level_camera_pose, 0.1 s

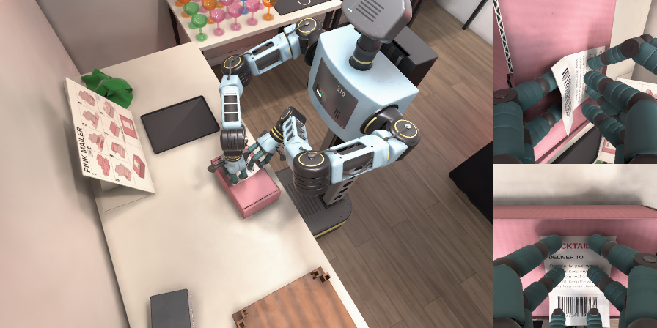R -27 976 510, 0 100 0, -53 0 85, 23, tips 19 -19 131, 19 20 131, -19 21 131, -19 -19 131. L 34 965 549, -63 67 -40, -57 -74 -35, 19, tips 19 16 131, 19 -19 131, -19 -16 131, -19 15 131. Base. Camera 1886, 2 87 49, 100 -2 0
R493744377500600500447500585023t500500500i500500500m500500500r500500500 L508741387437567460443426465019t500500500i500500500m500500500r500500500 B500500500

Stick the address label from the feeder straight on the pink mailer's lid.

R493746378500600500447500585024t500499500m500499501r500498501 L510741388438568460443426464021t500500499i500497500
